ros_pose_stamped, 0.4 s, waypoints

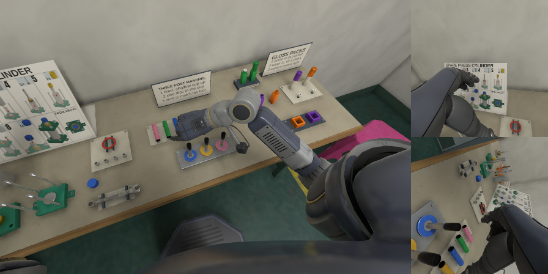R 422 -39 139, 55 14 -82, -23 97 2, 67, tips 15 -10 124, 15 101 125, 7 44 74, -10 40 66, -21 39 59. L 365 323 407, 45 -25 -86, -76 -61 -22, 96, tips 15 12 123, 21 -106 124, 4 -106 125, -13 -107 122, -28 -104 102. Base. Head -14 59. Camera 98 -16 636, 50 -13 -86, -25 -97 0
right_pose: {position: {x: 0.4220, y: -0.0388, z: 0.1386}, orientation: {x: -0.107, y: 0.949, z: 0.043, w: 0.295}}
right_gripper: {position: 0.0675}
right_thumb: {thumb_x: 0.0148, thumb_y: -0.0099, thumb_z: 0.1236}
right_index: {index_x: 0.0154, index_y: 0.1013, index_z: 0.1251}
right_middle: {middle_x: 0.0066, middle_y: 0.0439, middle_z: 0.0740}
right_ring: {ring_x: -0.0100, ring_y: 0.0399, ring_z: 0.0659}
right_little: {little_x: -0.0213, little_y: 0.0391, little_z: 0.0593}
left_pose: {position: {x: 0.3650, y: 0.3231, z: 0.4066}, orientation: {x: 0.855, y: -0.444, z: 0.267, w: 0.009}}
left_gripper: {position: 0.0960}
left_thumb: {thumb_x: 0.0150, thumb_y: 0.0120, thumb_z: 0.1231}
left_index: {index_x: 0.0211, index_y: -0.1056, index_z: 0.1242}
left_middle: {middle_x: 0.0040, middle_y: -0.1062, middle_z: 0.1253}
left_ring: {ring_x: -0.0126, ring_y: -0.1069, ring_z: 0.1215}
left_little: {little_x: -0.0282, little_y: -0.1044, little_z: 0.1022}
base: {forward: 0.0000, left: 0.0000, turn_left: 0.000}
head: {pan: -0.253, tilt: 1.027}

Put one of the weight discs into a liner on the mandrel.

right_pose: {position: {x: 0.4500, y: -0.0717, z: 0.1295}, orientation: {x: -0.015, y: 0.971, z: 0.036, w: 0.235}}
right_gripper: {position: 0.0399}
right_thumb: {thumb_x: 0.0154, thumb_y: 0.0121, thumb_z: 0.1120}
right_index: {index_x: 0.0151, index_y: 0.0833, index_z: 0.1149}
right_middle: {middle_x: 0.0066, middle_y: 0.0439, middle_z: 0.0741}
right_ring: {ring_x: -0.0101, ring_y: 0.0399, ring_z: 0.0660}
right_little: {little_x: -0.0210, little_y: 0.0392, little_z: 0.0586}
left_pose: {position: {x: 0.3655, y: 0.3229, z: 0.4065}, orientation: {x: 0.855, y: -0.444, z: 0.267, w: 0.009}}
base: {forward: -0.0001, left: -0.0001, turn_left: 0.000}
head: {pan: -0.251, tilt: 1.026}
